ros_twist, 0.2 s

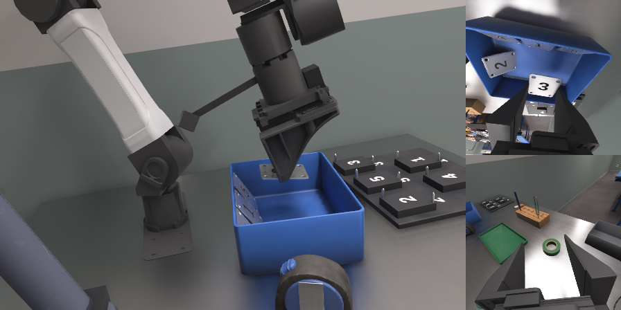R 309 -385 133, 71 64 -28, 69 -72 9, 75. L 232 228 87, 28 -4 -96, 19 98 1, 50. Camera 99 -251 293, 14 93 -34, 97 -19 -12

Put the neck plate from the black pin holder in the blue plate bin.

right_twist: {linear: {x: 0.000, y: 0.000, z: 0.000}, angular: {x: 0.00, y: 0.00, z: 0.00}}
right_gripper: {position: 0.075}
left_twist: {linear: {x: -0.005, y: 0.004, z: -0.093}, angular: {x: 0.06, y: 0.11, z: 0.02}}
left_gripper: {position: 0.040}
